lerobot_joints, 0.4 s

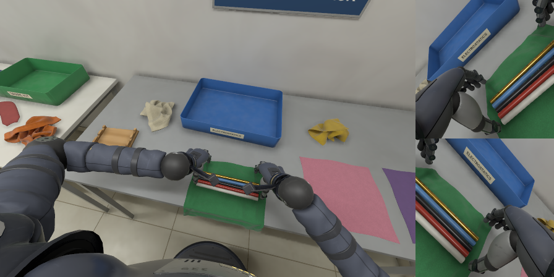R joints 5 31 -36 132 6 -84 39, 400 -131 61, 0 0 -100, 99 16 0, 82, tips 15 -2 124, 21 95 126, 3 95 125, -13 96 122, -28 95 107. L joints 54 44 -90 128 18 -75 76, 413 88 62, 0 -1 -100, -96 27 0, 82, tips 15 2 125, 21 -95 126, 4 -95 125, -13 -96 122, -27 -94 107. Torso joints 787. Base. Head 10 52. Camera 124 13 641, 60 11 -79, 17 -98 0
{"right_j1.pos": 4.6, "right_j2.pos": 31.2, "right_j3.pos": -36.3, "right_j4.pos": 131.9, "right_j5.pos": 6.0, "right_j6.pos": -84.1, "right_j7.pos": 38.5, "right_grip.pos": 85, "right_thumb_x.pos": 14.9, "right_thumb_y.pos": -1.7, "right_thumb_z.pos": 124.4, "right_index_x.pos": 21.0, "right_index_y.pos": 95.3, "right_index_z.pos": 125.6, "right_middle_x.pos": 3.5, "right_middle_y.pos": 95.3, "right_middle_z.pos": 125.5, "right_ring_x.pos": -12.9, "right_ring_y.pos": 96.0, "right_ring_z.pos": 121.7, "right_little_x.pos": -27.8, "right_little_y.pos": 94.8, "right_little_z.pos": 107.1, "left_j1.pos": 53.7, "left_j2.pos": 43.5, "left_j3.pos": -90.0, "left_j4.pos": 127.6, "left_j5.pos": 17.9, "left_j6.pos": -74.9, "left_j7.pos": 75.9, "left_grip.pos": 85, "left_thumb_x.pos": 15.0, "left_thumb_y.pos": 1.8, "left_thumb_z.pos": 124.6, "left_index_x.pos": 21.3, "left_index_y.pos": -95.2, "left_index_z.pos": 125.6, "left_middle_x.pos": 3.7, "left_middle_y.pos": -94.8, "left_middle_z.pos": 125.2, "left_ring_x.pos": -12.9, "left_ring_y.pos": -95.7, "left_ring_z.pos": 121.8, "left_little_x.pos": -27.0, "left_little_y.pos": -93.7, "left_little_z.pos": 107.5, "t1.pos": 786.6, "forward.pos": 0.0, "left.pos": 0.0, "turn_left.pos": 0.0, "pan.pos": 10.0, "tilt.pos": 52.1}

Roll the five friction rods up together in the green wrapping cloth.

{"right_j1.pos": 1.5, "right_j2.pos": 26.7, "right_j3.pos": -38.1, "right_j4.pos": 132.1, "right_j5.pos": -4.0, "right_j6.pos": -88.8, "right_j7.pos": 45.3, "right_grip.pos": 87, "right_thumb_x.pos": 15.0, "right_thumb_y.pos": -1.7, "right_thumb_z.pos": 124.4, "right_index_x.pos": 21.0, "right_index_y.pos": 95.3, "right_index_z.pos": 125.6, "right_middle_x.pos": 3.5, "right_middle_y.pos": 95.4, "right_middle_z.pos": 125.4, "right_ring_x.pos": -12.8, "right_ring_y.pos": 96.2, "right_ring_z.pos": 121.6, "right_little_x.pos": -28.2, "right_little_y.pos": 97.1, "right_little_z.pos": 105.8, "left_j1.pos": 50.1, "left_j2.pos": 40.2, "left_j3.pos": -89.4, "left_j4.pos": 127.7, "left_j5.pos": 13.6, "left_j6.pos": -83.6, "left_j7.pos": 83.7, "left_grip.pos": 87, "left_thumb_x.pos": 15.1, "left_thumb_y.pos": 1.7, "left_thumb_z.pos": 124.6, "left_index_x.pos": 21.3, "left_index_y.pos": -96.2, "left_index_z.pos": 125.6, "left_middle_x.pos": 3.7, "left_middle_y.pos": -96.0, "left_middle_z.pos": 125.2, "left_ring_x.pos": -12.9, "left_ring_y.pos": -95.9, "left_ring_z.pos": 121.8, "left_little_x.pos": -27.3, "left_little_y.pos": -96.8, "left_little_z.pos": 105.9, "t1.pos": 786.7, "forward.pos": 0.1, "left.pos": 0.0, "turn_left.pos": 0.0, "pan.pos": 10.1, "tilt.pos": 52.1}
